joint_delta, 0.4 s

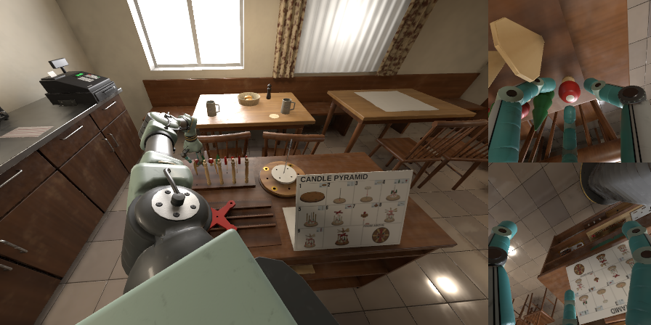R joints 105 45 -75 116 -121 138 113, 403 -204 391, 0 0 -100, 0 100 0, 142, tips 0 -82 147, 71 41 147, -71 41 147. L joints 63 84 -103 40 -82 71 92, 235 811 65, -2 7 -100, -94 33 4, 44, tips 0 30 146, 26 -15 146, -26 -15 146. Torso joints 447. Base. Head 56 41. Camera 72 73 670, 42 62 -66, 83 -56 0

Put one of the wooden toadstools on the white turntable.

R500500500501500500500500 L485493499490520489496496t500496500i497502500m503502500 B500500500 E499500
